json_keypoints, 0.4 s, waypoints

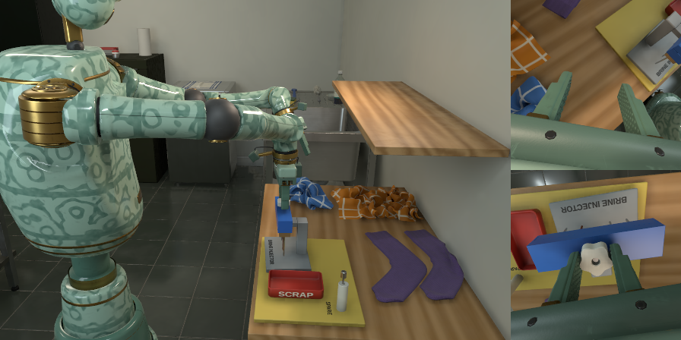R 537 11 187, 0 0 -100, 5 100 0, 34. L 640 268 241, 28 -54 -79, -89 -46 0, 56. Base. Camera 312 -1068 696, 12 93 -35, 99 -13 0
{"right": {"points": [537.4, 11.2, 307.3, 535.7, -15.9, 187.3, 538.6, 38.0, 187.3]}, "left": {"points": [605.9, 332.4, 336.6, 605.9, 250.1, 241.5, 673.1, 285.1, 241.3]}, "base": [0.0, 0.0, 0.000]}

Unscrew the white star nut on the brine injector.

{"right": {"points": [536.3, 11.4, 306.2, 524.8, -20.9, 186.3, 547.0, 43.4, 186.1]}, "left": {"points": [606.4, 333.0, 336.3, 606.5, 250.5, 241.3, 673.6, 285.8, 240.9]}, "base": [-0.1, 0.0, 0.000]}
